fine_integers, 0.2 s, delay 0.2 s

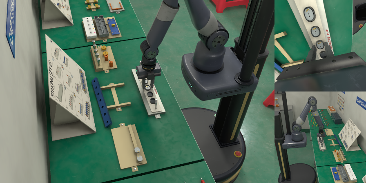R 368 10 840, 1 0 -100, -100 0 -1, 30. Base. Camera 698 1082 1925, -18 -68 -71, -97 25 0
36754,989,83951,-22141,22197,-32,3034,0,0,0

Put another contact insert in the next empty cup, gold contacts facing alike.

37051,1873,86348,-22136,22195,-38,3034,0,1,6
